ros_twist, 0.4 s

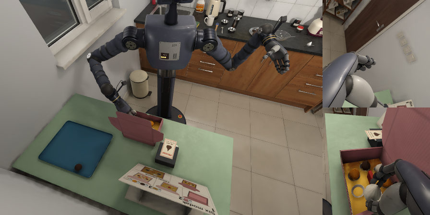R 364 -228 127, -19 33 -92, 84 55 2, 31, tips 15 22 124, 24 67 126, 7 69 125, -10 41 58, -22 41 53. L 310 510 502, 85 -50 -18, -45 -86 25, 96, tips 15 12 123, 21 -106 124, 4 -106 125, -13 -107 122, -28 -104 102. Base. Camera 934 -46 970, -59 1 -81, -2 100 2

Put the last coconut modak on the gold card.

right_twist: {linear: {x: 0.003, y: 0.111, z: -0.028}, angular: {x: -0.02, y: -0.23, z: 0.38}}
right_gripper: {position: 0.016}
right_thumb: {thumb_x: 0.000, thumb_y: 0.000, thumb_z: 0.000}
right_index: {index_x: 0.000, index_y: 0.000, index_z: 0.000}
right_middle: {middle_x: 0.000, middle_y: 0.000, middle_z: 0.000}
right_ring: {ring_x: 0.000, ring_y: 0.000, ring_z: 0.000}
right_little: {little_x: 0.000, little_y: 0.000, little_z: 0.000}
left_twist: {linear: {x: 0.000, y: 0.000, z: 0.000}, angular: {x: 0.00, y: 0.00, z: 0.00}}
left_gripper: {position: 0.096}
left_thumb: {thumb_x: 0.000, thumb_y: 0.000, thumb_z: 0.000}
left_index: {index_x: 0.000, index_y: 0.000, index_z: 0.000}
left_middle: {middle_x: 0.000, middle_y: 0.000, middle_z: 0.000}
left_ring: {ring_x: 0.000, ring_y: 0.000, ring_z: 0.000}
left_little: {little_x: 0.000, little_y: 0.000, little_z: 0.000}
cmd_vel: {linear: {x: 0.000, y: 0.000}, angular: {z: 0.000}}
